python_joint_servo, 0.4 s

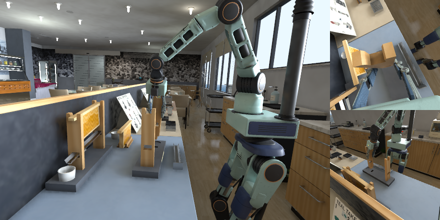R joints -44 36 -47 108 4 46 99, 492 -52 226, 0 -39 -92, -99 15 -7, 55. Torso joints 430. Base. Camera 427 911 408, 2 -99 -17, -100 -3 4
arm.servo_j([-0.761, 0.624, -0.825, 1.891, 0.066, 0.809, 1.729])
arm.gripper.move(0.055)
torso.move(0.430)
base.move(0.000, 0.000, 0.000)

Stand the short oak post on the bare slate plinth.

arm.servo_j([-0.771, 0.747, -0.779, 1.846, 0.044, 0.812, 1.720])
arm.gripper.move(0.045)
